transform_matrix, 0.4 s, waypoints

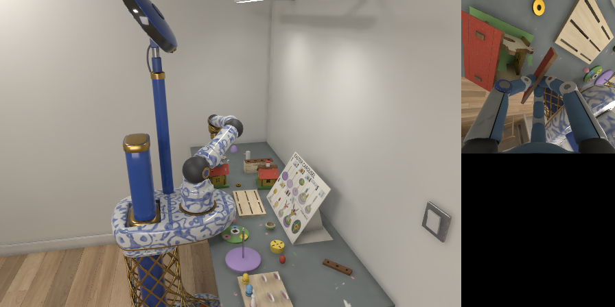R 231 471 146, 1 -39 -92, -11 -91 39, 2, tips 0 -12 147, 6 5 146, -6 5 146. Base. Camera -54 -1261 953, 19 90 -39, 98 -20 -1
matrix: 0.994 -0.111 0.008 0.231 -0.099 -0.913 -0.395 0.471 0.052 0.392 -0.919 0.146; gripper: 0.002; thumb: 0.000 -0.012 0.147; index: 0.006 0.005 0.146; middle: -0.006 0.005 0.146
base: 0.000 0.000 0.000

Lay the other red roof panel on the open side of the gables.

matrix: 1.000 0.004 0.020 0.227 0.013 -0.877 -0.480 0.479 0.016 0.480 -0.877 0.130; gripper: 0.000; thumb: 0.000 0.000 0.141; index: -0.006 -0.004 0.138; middle: 0.006 -0.003 0.138
